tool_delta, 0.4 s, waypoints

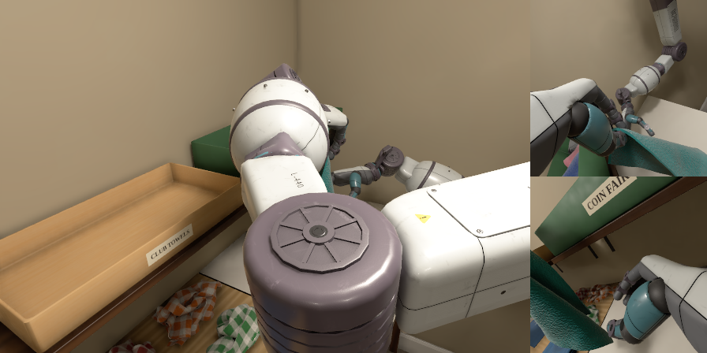R 194 522 932, -42 45 -79, -89 -4 45, 39, tips 21 29 153, 30 88 155, 6 88 154. L 132 302 788, 2 91 41, -82 25 -52, 0, tips 23 -49 152, 30 -70 154, 5 -69 153. Base. Camera 1518, -2 41 91, 100 5 0

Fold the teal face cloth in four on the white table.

R519525539518506493496t500501500i500497500m500499500 L500500500500500500500t500493497i500508497m500501500 B500500500
